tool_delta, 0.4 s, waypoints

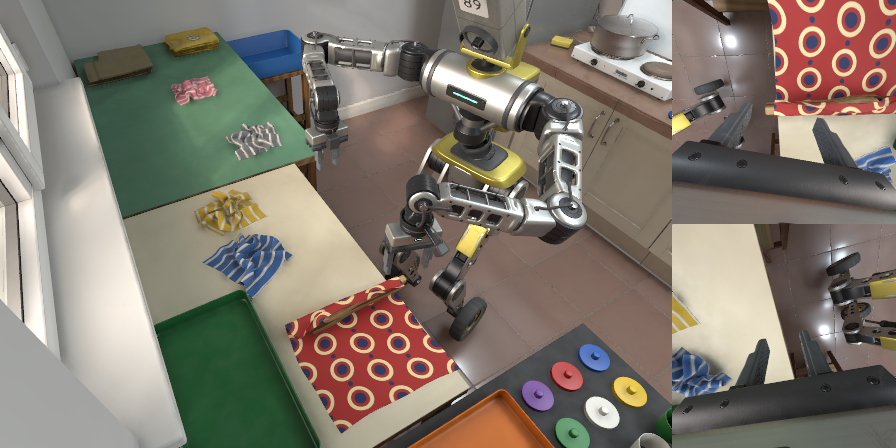R -23 777 1003, 0 100 0, 87 0 49, 40. L 162 767 615, -3 100 -5, -97 -5 -24, 80. Base. Camera 919, 0 72 70, 100 0 0

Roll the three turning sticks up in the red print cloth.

R500500500 L488481508477516543500 B500500500
